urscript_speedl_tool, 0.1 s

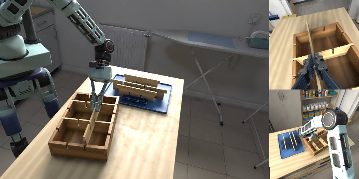R -130 576 650, -6 66 -75, -100 0 8, 5. Base. Camera 699, 4 59 81, 100 -7 0

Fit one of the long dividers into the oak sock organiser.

speedl(in_tool([-0.021, -0.001, 0.023, -0.01, -0.08, -0.01]), a=5)
rq_move(255)
set_base([0.000, 0.000, 0.00])
